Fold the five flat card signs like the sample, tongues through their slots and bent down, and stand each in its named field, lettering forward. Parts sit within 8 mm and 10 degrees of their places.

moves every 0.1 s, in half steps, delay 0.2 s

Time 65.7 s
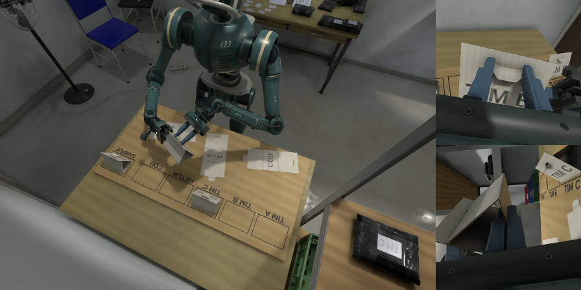C558 R449715380563500423488599490001e409721497 L455697377428535441437500577035e561712409

R501498502498500501521
hold
hold
hold
hold
hold
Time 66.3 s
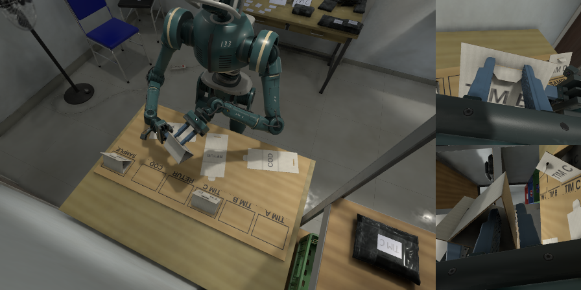C558 R449714381563500423488599490022e409721498 L455697377428535441437500577035e562712409

R494500505
R485500516e485494516
R470500536
R453500555 L502500499
R437498569502498499540 L514502491502496499500
R425494575503494496540 L534506478501494497500
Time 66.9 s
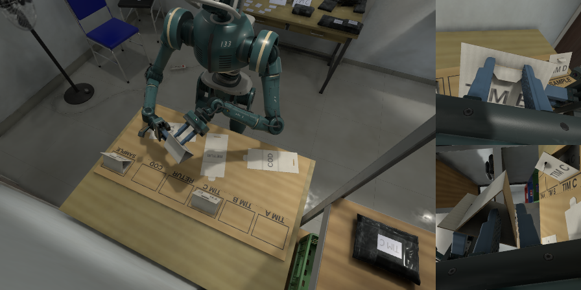C558 R445714386563500423488599490022e406720501 L455697377428535441437500577035e561712409

R416490579506490495540 L560510459503490496500
R407484581507488492539 L586514442505484496500
R403480581509486491500e460458552 L599516434505482497500e584472505
R401480581508484489500e459454545 L606520429505480496500e587464508
R409480574508486489500 L607520426505480496500
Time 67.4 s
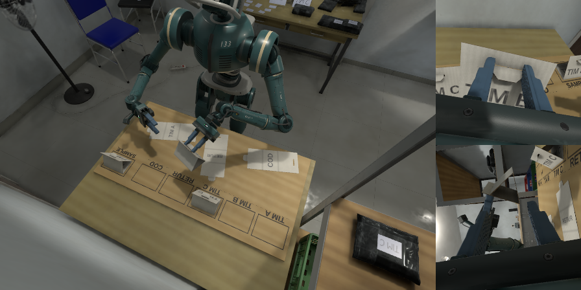C558 R423711407569501427493600494054e399714519 L469699367434539435430499571035e571710410

R425482562507488492500 L606520429506480495500
R447488542505492496500 L608520428506480495500
R471494522503496496500 L608520428505480496500
R489498510501498497500 L608518428505480496500
L608518428506480495500e550452512
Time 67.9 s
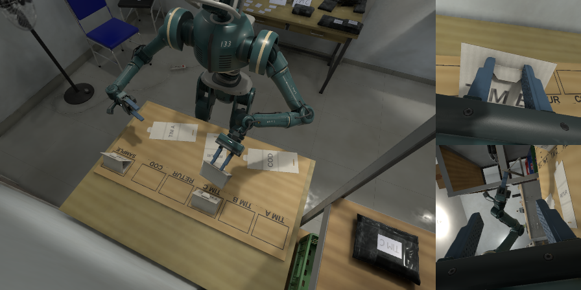C558 R404707423576500435499600500070e391704528 L498704348448544427418499557035e593700413

L596526431505480496500e536460507
L575536434503484496500e515482504
L544554438503490496500
L514568440502494499500
L490580445
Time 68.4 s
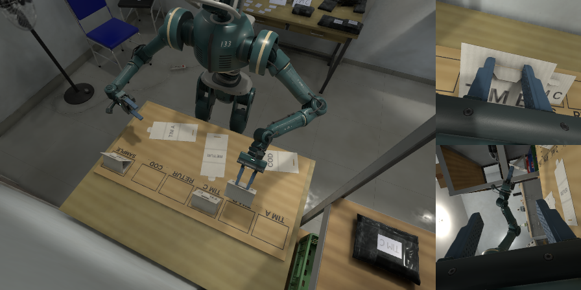C558 R403707423576500435500600500070e391704528 L522712329462549422410500543035e604690416

L478586448
L477578456
L480568467
L486552480
L492538493
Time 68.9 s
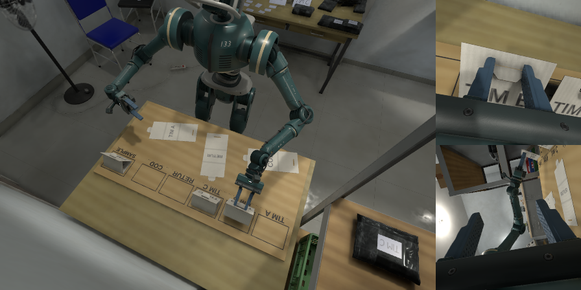C558 R403707423576500435500600500070e391704528 L519732315464550421409500542035e593700413

L497524499
L500516500
L500508500
hold
L498502501
